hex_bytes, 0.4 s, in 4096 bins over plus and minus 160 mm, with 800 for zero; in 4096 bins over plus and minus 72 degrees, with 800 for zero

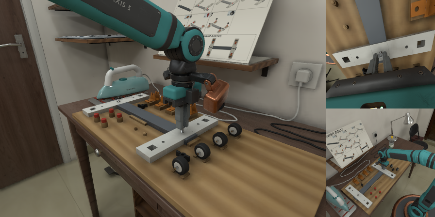R 52 258 506, 0 100 0, 74 0 67, 14. Camera 1084, -1 38 93, 100 2 0

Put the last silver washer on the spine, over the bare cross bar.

80B8038677FD809800FFF
